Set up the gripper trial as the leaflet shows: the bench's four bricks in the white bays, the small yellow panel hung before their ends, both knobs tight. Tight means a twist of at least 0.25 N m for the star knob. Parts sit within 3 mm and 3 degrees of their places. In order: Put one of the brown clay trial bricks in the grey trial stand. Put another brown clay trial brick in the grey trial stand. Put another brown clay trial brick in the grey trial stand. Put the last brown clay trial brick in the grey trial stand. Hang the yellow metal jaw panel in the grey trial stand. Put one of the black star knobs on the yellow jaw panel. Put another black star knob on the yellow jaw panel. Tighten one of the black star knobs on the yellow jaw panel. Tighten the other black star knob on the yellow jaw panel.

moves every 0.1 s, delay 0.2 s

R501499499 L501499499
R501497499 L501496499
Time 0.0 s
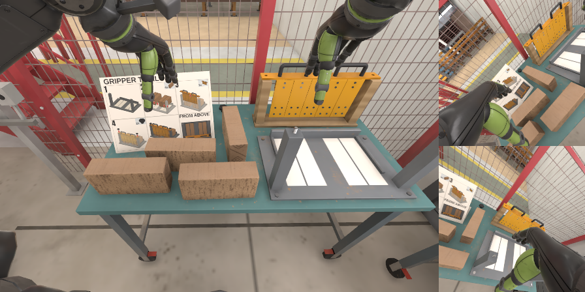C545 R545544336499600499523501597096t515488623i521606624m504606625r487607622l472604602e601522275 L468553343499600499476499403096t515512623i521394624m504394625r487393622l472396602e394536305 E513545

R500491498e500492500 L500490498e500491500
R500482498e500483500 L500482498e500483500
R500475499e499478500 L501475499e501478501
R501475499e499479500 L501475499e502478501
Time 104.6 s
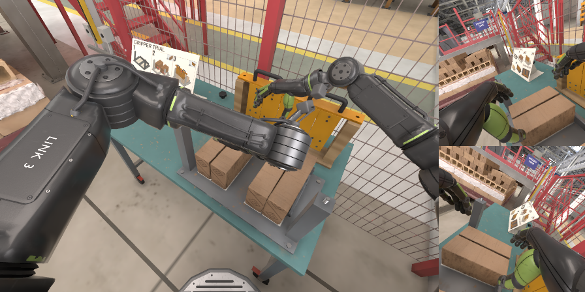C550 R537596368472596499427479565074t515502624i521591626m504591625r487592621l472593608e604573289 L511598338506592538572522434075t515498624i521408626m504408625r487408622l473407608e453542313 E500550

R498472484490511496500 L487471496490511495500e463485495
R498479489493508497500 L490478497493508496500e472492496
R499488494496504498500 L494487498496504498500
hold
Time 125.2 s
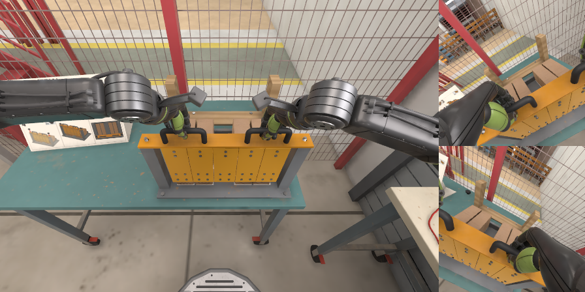C550 R529595337481598501502500600000t516547622i520556625m504547624r487550621l473561608e610564287 L476594338516599499497500400001t515460622i521442624m504445623r487444620l472439609e392541295 E500550

R500501498t500497501i499502500m500503500r500503500l500503500 Lt500504500i499496500m499496500r499496501l500497500
R500499498t500495501i499504500m500505500r500504500 L499497499t500506500i500495500m500494500r499494501
Rt499486501i500512500m500512500r500510500l500510500 L499497499t500514500i500487500m500486501r500487501l499488500
R500498499t499474503i500521501m500529503r500521501l500521501 L500498499t501527501i500476501m500480502r500481501l500480500
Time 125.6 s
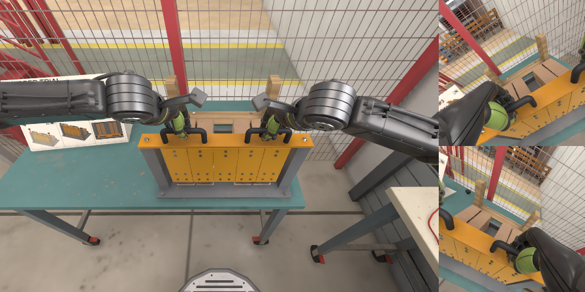C550 R529595337481598500502500600000t516546622i521558625m504549625r487551621l472562609e610564288 L476594338516599499497500400003t514461623i521441624m504445623r487443620l472438609e392542296 E500550

Rt499464502i500528501m500531501r500533501l500529499 L500498499t501529502i500474501m500476502r501477501l498475500
R500498499t500472501l500519499 L500498498i500483500m500483501l500483499
R500495499t500483499i500510499m500514498l501505499 L500495498t500510500i500493500m500487500r500487500l502493499
R500491499r500506499l501500500 L500491498l502498499
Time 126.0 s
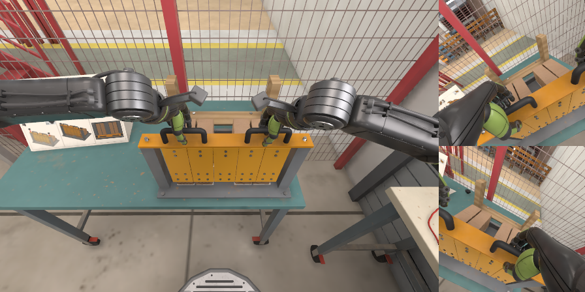C550 R529595337481598500503500600040t515522625i521579626m504575627r487573622l472584610e609564288 L476594338516599500497500400050t515486624i521418626m504423625r487423622l471417610e392541296 E500550

R501486499t500497500 L499486499r500496500
R502482499 L498482499
R512477499 L487477499e491488489
R527472499 L472471499
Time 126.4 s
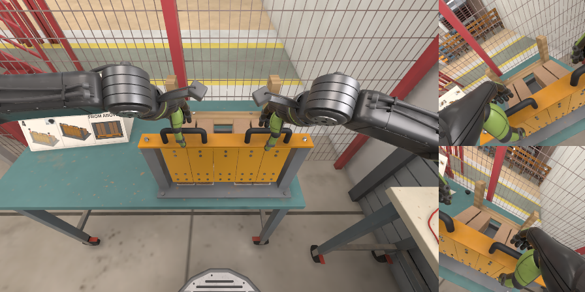C550 R529592337481598500503500600069t515505624i521589625m504589625r487589622l473592608e609563289 L476590338516599500497500400070t515495624i521411626m504411625r487410622l473411609e392540295 E500550

R534471499 L466471497
R530476499 L469477497
R520485499 L479485499
R509494500 L491494500
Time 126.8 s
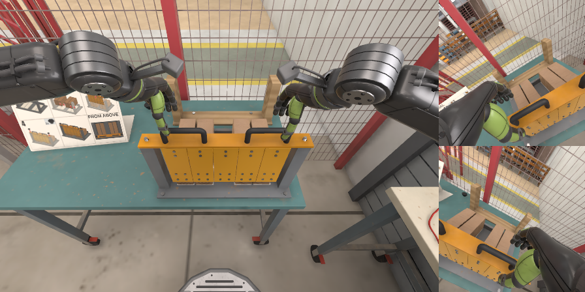C550 R539581337481598500503500600070t515504624i521589625m504589625r487590621l473592608e615558283 L467579338516599500497500400070t515495624i521411626m504411625r488410622l473411609e385536287 E500550

hold
hold
hold
hold
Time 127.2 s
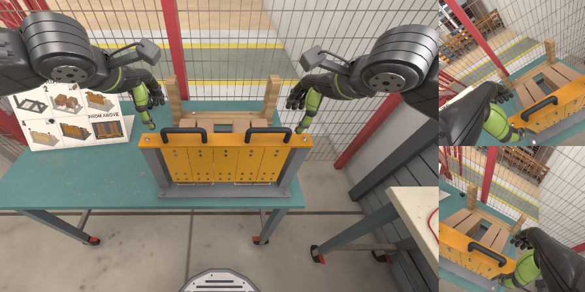C550 R544577338481598500502500600070t515504624i521589625m504589625r487590621l473592608e618556279 L461576338516599499497500400070t515495624i521411626m504411625r488410622l473411609e382536284 E500550

hold
L500500499
hold
L500500499
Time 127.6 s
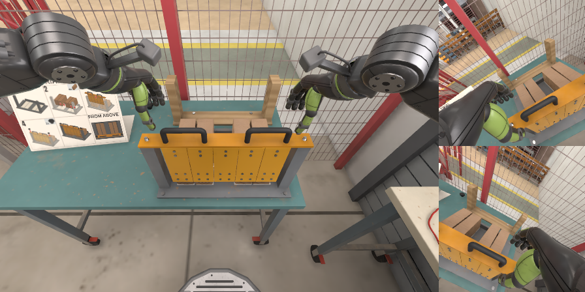C550 R544577337481598500502500600070t515504624i521589625m504589625r487590621l473592608e618556279 L461576338516599499497500400070t515495624i521411626m504411625r488410622l473411609e382536284 E500550

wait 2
Lt500501500i500499500
Lt500504500i501495500m500497500r500507499l500499500
Lt500510500i502489500m501492500r500528490l502517502
Lt500514499i502489500m502487500r502547467l505541490
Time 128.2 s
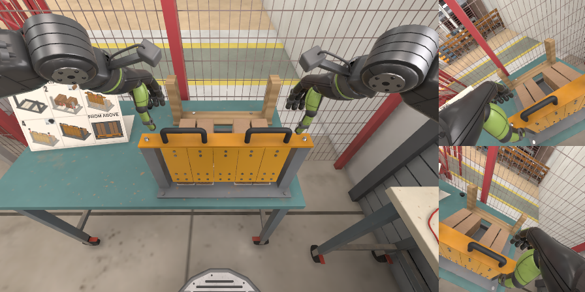C550 R544577337481598500502500600070t515504624i521589625m504589625r487590621l473592608e618556279 L461576338516599499497500400070t515496624i521410626m504411625r488410622l473411609e382536284 E500550

Lt500512499i502490499m502487500r503539453l507550464
Li501495499m502491500r502519458l504529451
Li501497499l500508464
Ll500499486
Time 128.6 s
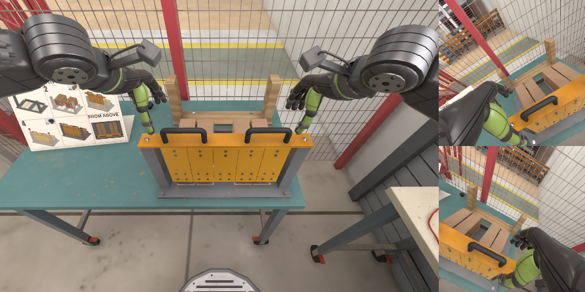C550 R544577337481598500502500600070t515504624i521589625m504589625r487590621l473592608e618556279 L461576338516599499497500400096t515510624i523397625m506398626r489457590l478454597e382536284 E500550

Lr500500498
Ri500501500 Lr500500498l501500498
Rt500496500i501505501m500503501r500493499l500498501
Rt500490500i502508501m501509501r501470490l502481503
Rt500486499i502513499m502514500r502453466l506455490 Ll500499499
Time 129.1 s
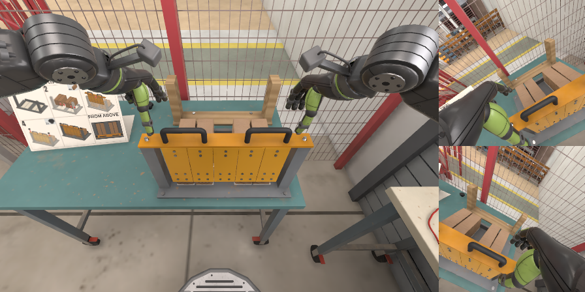C550 R544577337481598500502500600070t515504624i521589625m504589625r487590621l473592608e618556279 L461576338516599499497500400096t515512623i524394624m507394626r490460567l479462561e382536284 E500550

Rt500488498i502508499m502513499r503462451l507450464
Ri501507499r501483459l503470451
Ri501504499r501497479l501493466
Rt500499500r500500494l499502485
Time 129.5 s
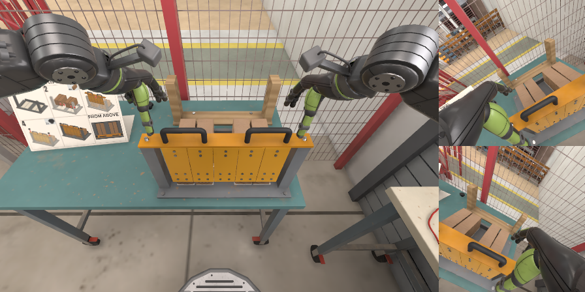C550 R544577337481598500502500600096t515491624i523602625m506602625r489543588l478545597e618556279 L461576338516599499497500400096t515512623i524394624m507394626r490460566l479461560e382536284 E500550

Rm500501500r500500498l500502496
Rl500501497
Rr500500499
hold
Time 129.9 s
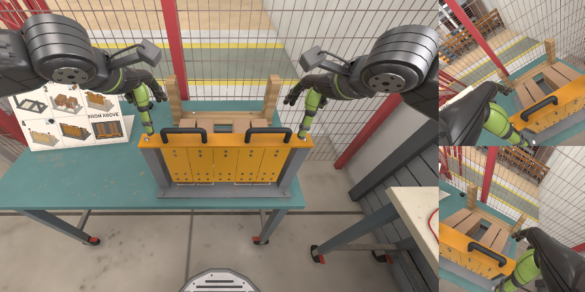C550 R544577337481598500502500600096t515488623i524606624m506606625r490540567l478539561e618556279 L461576338516599499497500400096t515512623i524394624m507394626r490460566l479461560e382536284 E500550

B501502502
B505506506
B509511512
B514518518
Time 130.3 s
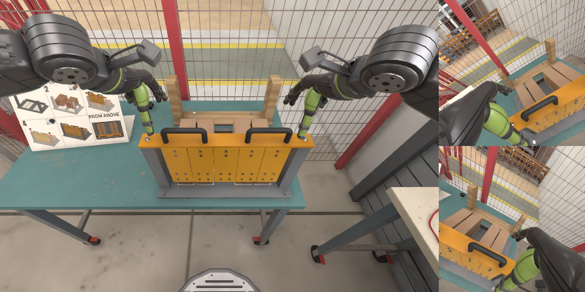C550 R544577338481598500502500600096t515488623i524606624m506606625r490540566l478539560e618556279 L461576338516599499497500400096t515512623i524394624m507394626r490460566l479461560e382536284 E500550

B519524524
B523530529
B526535534
B529539538
